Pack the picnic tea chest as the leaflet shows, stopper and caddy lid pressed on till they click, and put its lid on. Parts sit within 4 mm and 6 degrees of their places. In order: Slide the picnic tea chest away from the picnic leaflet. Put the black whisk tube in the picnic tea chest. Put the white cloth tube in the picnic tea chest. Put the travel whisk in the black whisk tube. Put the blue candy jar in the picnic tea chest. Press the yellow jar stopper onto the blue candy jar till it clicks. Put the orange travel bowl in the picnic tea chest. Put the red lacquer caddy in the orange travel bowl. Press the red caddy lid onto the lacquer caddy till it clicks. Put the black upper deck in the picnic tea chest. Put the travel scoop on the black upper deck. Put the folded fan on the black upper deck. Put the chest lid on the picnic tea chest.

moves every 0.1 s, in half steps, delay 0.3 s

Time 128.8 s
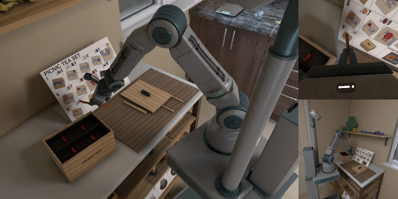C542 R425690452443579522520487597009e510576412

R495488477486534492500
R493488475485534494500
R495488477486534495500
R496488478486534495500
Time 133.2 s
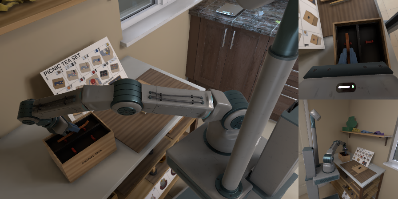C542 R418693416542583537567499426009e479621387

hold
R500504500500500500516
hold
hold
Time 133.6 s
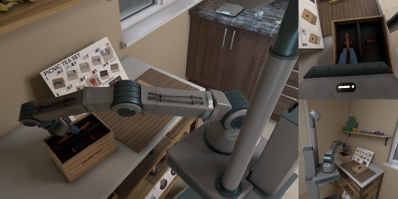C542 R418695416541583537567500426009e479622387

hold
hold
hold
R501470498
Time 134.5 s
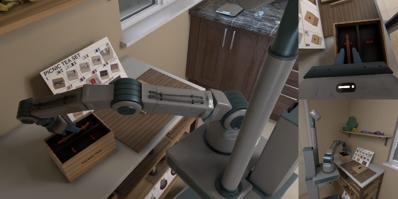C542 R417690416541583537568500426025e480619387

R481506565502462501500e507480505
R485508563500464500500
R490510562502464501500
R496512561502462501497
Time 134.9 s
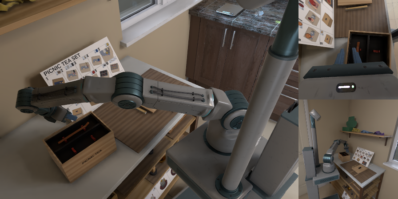C542 R413684427533583546582499442025e480616390

R504514557502462501500
R509516553502464501500
R518516550500464500500
R527516549500464500500
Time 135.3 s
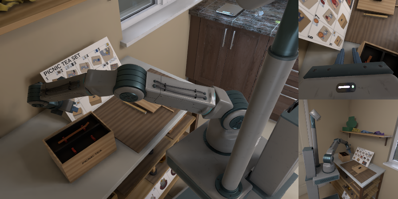C542 R410686440519583553595500467022e483610392

R535516544502464501500
R543516540502464501500
R552518537502464501500
R560518536502464501500
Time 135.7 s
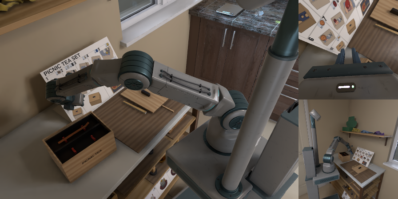C542 R414690451503583556600499495022e488600395

R570520530500464500500
R576520525500464500497
R583520522502464501500
R590522518503462500500
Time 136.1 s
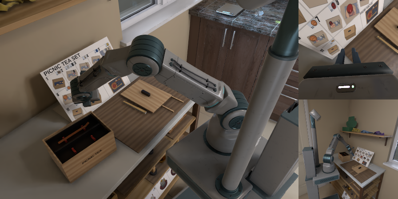C542 R424694459487582555597500523022e496589397

R594524516501464498500
R597524513500466500500e498504462
R598522511500466500500e489514467
R599520509502466501500e481520482
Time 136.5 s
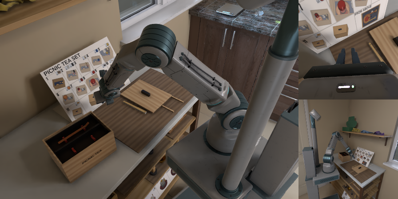C542 R443698464472582550587500549019e502582395

R596522507502468501500e477524501
R590522508502470501500e474526519
R573520505500476500500e476524527
R552516503500484500500
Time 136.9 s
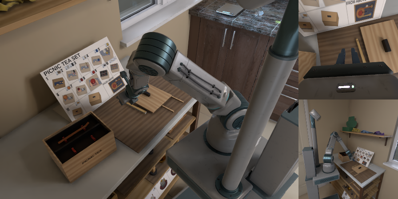C542 R465703466460582541571500570019e501585388

R527510500500492500500
hold
R500500500
hold
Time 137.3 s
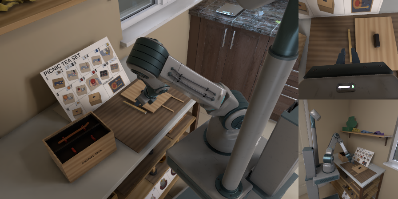C542 R481707467453582533558500582019e495590392

R498502503
R486510512
R471518523
R460526533501502498500
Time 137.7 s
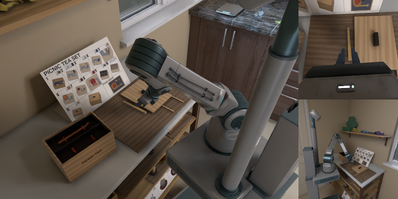C542 R482708467453582532557500582019e495590393

R460532533
R472534522
R486534512
R495532504
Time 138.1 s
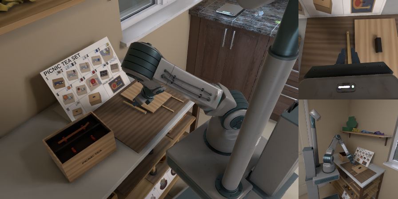C542 R475712472454582533557500582019e492595396

R497528500
R502516501
R502504501
hold
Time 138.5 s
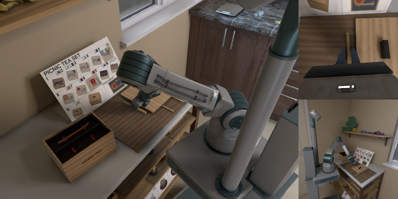C542 R472720474454582533558500582019e486603398

R502502501500500500481
hold
R502502501
hold
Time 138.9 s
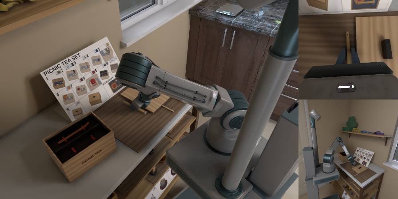C542 R472721474453582533557500582017e485605399

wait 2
R502474501
R501446498
R498424489500492500500
R487420476498484499500e558420485
R475428460498474499500
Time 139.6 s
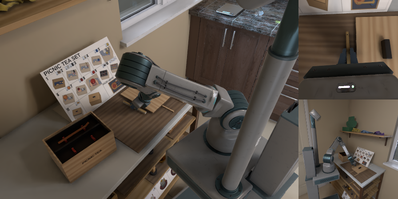C542 R472719475453582533557500582011e486603399

R463440442500466500500
R457450433500464500500
R455456429500464500500
R454460427498464499500
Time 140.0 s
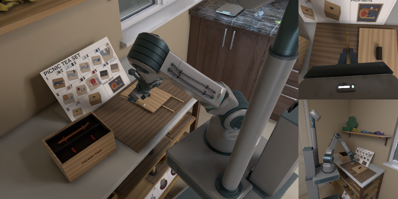C542 R469703470450582527547500588011e498586395

R454460427498464499500e539470484
R454460427500462500500e534476483
R453464425500462500500e532480486
R453464425499464502500e528484488
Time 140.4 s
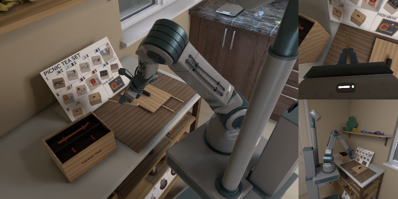C542 R460692454445582513522500598011e509576391

R453464425499464502500e521488488
R453466425500464500500e514492488
R453468425500464500500e509496487
R453470422498462499500e502500487
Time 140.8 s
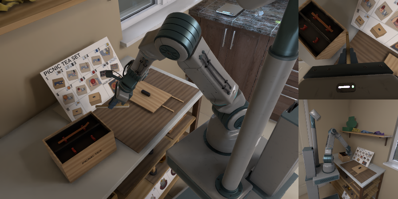C542 R450684438444582497494500600011e517571388

R453472422500462500500e498504486
R454474423500464500500e493508485
R454476423500464500500e489512485
R453482422500464500500e482516484
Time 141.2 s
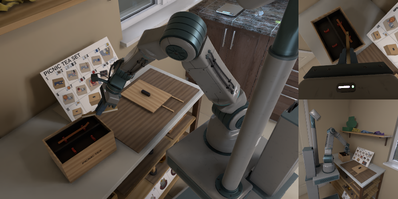C542 R440677421447583481467500594011e519570385

R455496426500464500500e473522486
R470534449500474500500e461530489
R485568477499488502500e455536495
R495572494499496502500
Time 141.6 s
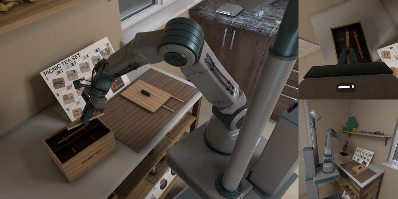C542 R430672404455583468442500582011e516573381

R499556502
R502528501
R502508501
hold
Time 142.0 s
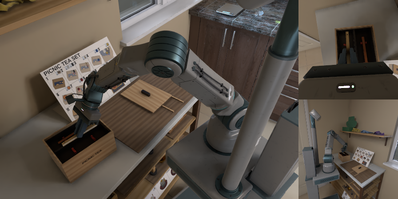C542 R425684397459583461432501574011e508580379

hold
R503510495501498498500
R507522490500496497500
R506526492
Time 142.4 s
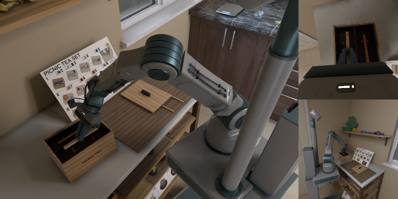C542 R425687397459583461432501574011e506581380

R504524498
R502522501
R500520500
R500512500
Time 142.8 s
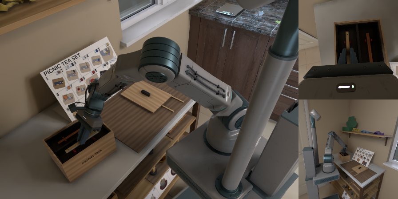C542 R427692396461583460431502572011e504583379

hold
hold
R499500502500500500516
hold
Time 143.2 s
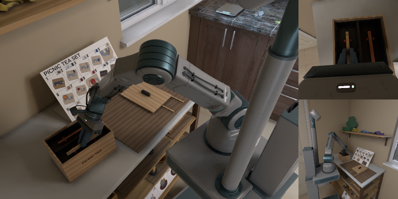C542 R427695395461583460431502572011e502585380

hold
hold
hold
hold
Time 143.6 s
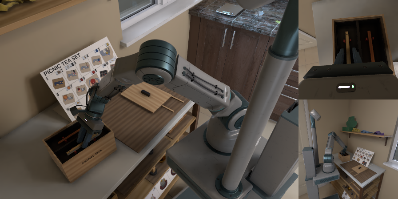C542 R427695396461583460431502572027e502585380

R501470498
R505442503500502500500e531470495
R519438528498512503500e539462503
R533454553497524505500
R544476576495532507500
R553496587495536507503
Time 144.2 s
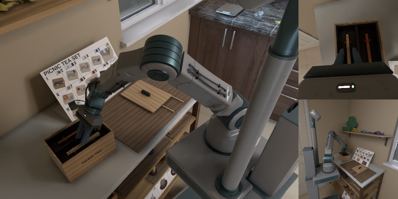C542 R427687397460583461432502574027e505582379

R555508591495536507500e515484530
R554512593495536507500e509490526
R555514591497538508500e503494527
R557514592499538509503e500496527
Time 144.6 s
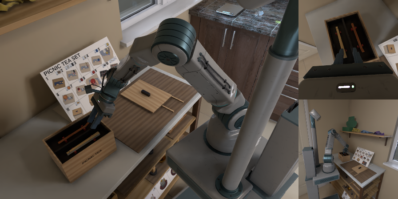C542 R437683413447579470452501588030e513574385

R557516592500536507500e493502527
R556518594500536507500e486508527
R555518591500538507500e480512528
R557518592501538508504e476518530
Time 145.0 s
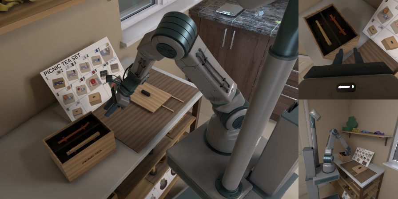C542 R449686433436575485478501598033e514573391

R557518592501538508500e471524533
R557520592501536508500
R557520592504536508500
R559520593504538508500
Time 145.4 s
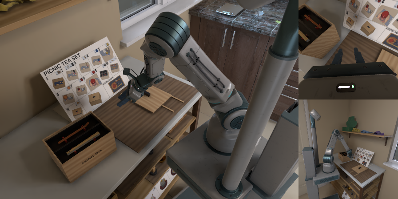C542 R461690454430571504506501600037e510575398

R560522592504538508500
R560522592504538508500
R556524590504536508500
R554524583505534506500e470548545
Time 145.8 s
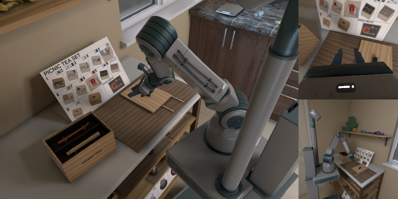C542 R473694474430566525534500594037e503582407

R546522567505528503500e474544533
R532518545503520502500
R517512524502512501500
R504504508502504501500
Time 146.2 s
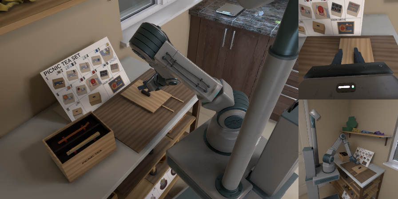C542 R485700493436562545557500582037e496591418

R500500500
hold
R500502500
R498522499
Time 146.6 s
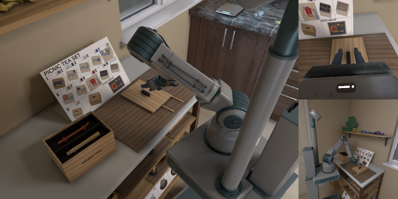C542 R488702497438561550563500578037e494596421

R494544498
R494552498
R497548498
R500540500
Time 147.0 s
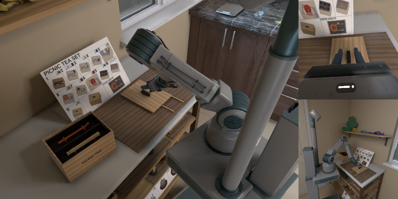C542 R488705497438561550563500578037e493598422

R499532502
R500520500
hold
hold
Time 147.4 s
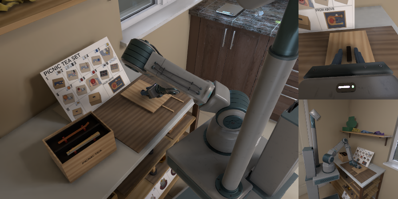C542 R487715497438561550563500578037e488608425

R500498500500498500463
hold
R500500500500500500500
hold
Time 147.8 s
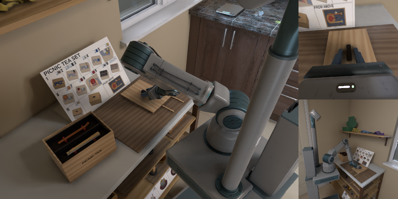C542 R487717497438561550563500578037e487611426

hold
hold
R500474500
R500444497500498500500
R493428485500490500500
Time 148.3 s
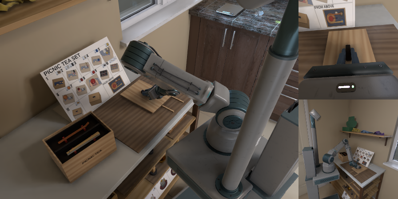C542 R487717497438561550563500578016e487610426

R483426473500480500500
R468436455500472500500
R459448441499466502500
R453458435499464502500
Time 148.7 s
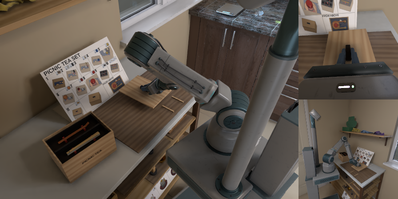C542 R486705495436561546558500581016e491601423

R453462435500464500500
R453464432500464500500
R451464431498464499500
R451466431498464499500
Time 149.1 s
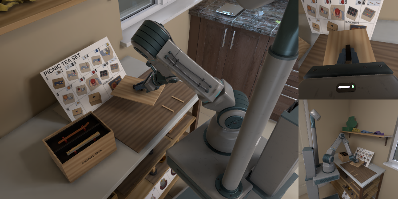C542 R477694482426561528536500593016e498588416

R453466432499464502500
R454468430499464502500e520480472
R452470429500464500500e515484472
R452470429500464500500e517484476
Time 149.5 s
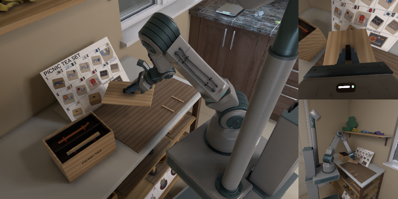C542 R466686467422562507509501600016e505580409

R455470429500464500500e517486480
R455472429500464500500e514488480
R454472427500464500500e508494481
R454474427500464500500
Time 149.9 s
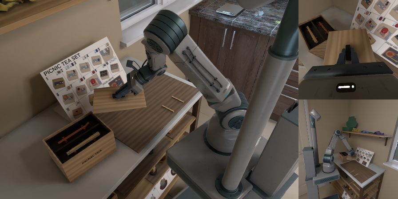C542 R456680451423562485482501598016e509576403

R455476429498464499500
R455478429500464500500
R455482429500464500500e487510483
R461500438500468500500e475522487
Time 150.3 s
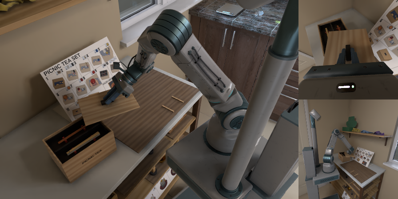C542 R447674435430562464456502590016e511574399

R470522449499474502500e466530493
R483538473499484502500
R493542493
R500526500500500500500
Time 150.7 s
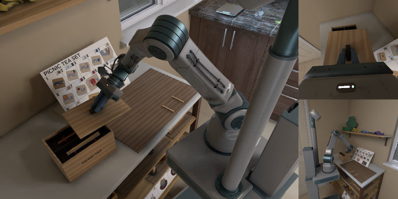C542 R438673421442562448434502575016e509576395

hold
hold
hold
R481498482502500501500
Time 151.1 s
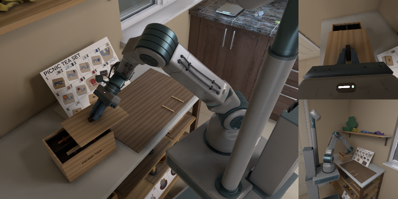C542 R436680418444562445431503573016e503582396

R461496462503500502500
R447496450505500503500
R446498449505502503500e497508463
R452502453505500503500
